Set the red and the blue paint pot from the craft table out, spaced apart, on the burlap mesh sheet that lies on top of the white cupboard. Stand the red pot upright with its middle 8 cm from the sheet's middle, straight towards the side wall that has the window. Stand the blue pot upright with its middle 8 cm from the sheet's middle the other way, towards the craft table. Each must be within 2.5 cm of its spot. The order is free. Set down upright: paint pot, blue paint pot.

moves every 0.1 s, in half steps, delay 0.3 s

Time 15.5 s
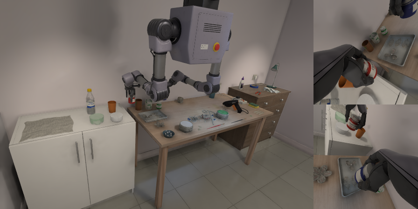C523 R521628605500600500403499524047t515516624i523576625m505579625r487570622l467571609e600583544 L456628577500600500495500400046t515484624i523423626m505421626r487430622l467429609e505582493

B510553513
Rt504529493m500489498 B511559515
B511562516
B512566517
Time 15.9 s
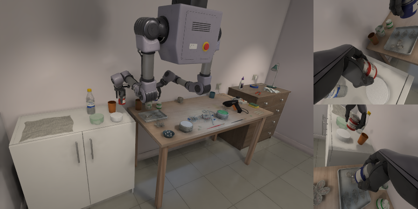C523 R501628597499600500402499521047t515516624i523576625m505579625r487570622l467571609e582583538 L437628567500600500499500400046t515484624i523423626m505421626r487430622l467429609e489582484

B512568517
B510570517
B510572518
B511572518
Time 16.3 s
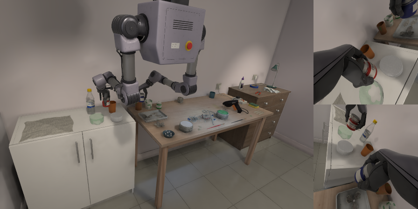C523 R471628584500600500401499516047t516516625i523576625m505579625r487570622l467571609e554583530 L409628551500600500503500400046t515484624i523423626m505421626r487430622l467429609e464582471

B511569517
B512568517
B512566517
B511562516
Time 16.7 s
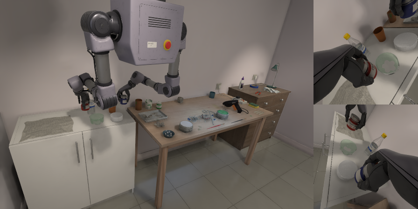C523 R438628567499600500401499511047t516516625i523576625m505579625r487570622l467571609e524583517 L377628530499600500509500400046t515484624i523423626m505421626r487430622l467429609e437582454

B511559515
B510554513
B509549512
B508542511
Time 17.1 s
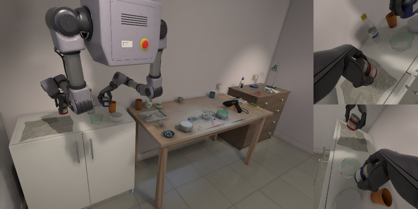C523 R408628550499600500400499506047t516516625i523576625m505579625r487570622l467571609e497583505 L349628511500600500514500401046t515484624i523423626m505421626r487430622l467429609e413582437

B507537509
B505530507
B504522506
B503515504
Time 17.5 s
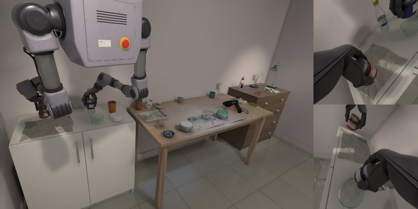C523 R386628536500600500400500502047t516516625i523576625m505579625r487570622l467571609e476583494 L328628495500600500517500402046t515484624i523423626m505421626r487430622l467429609e395582424

B502508502
hold
hold
hold
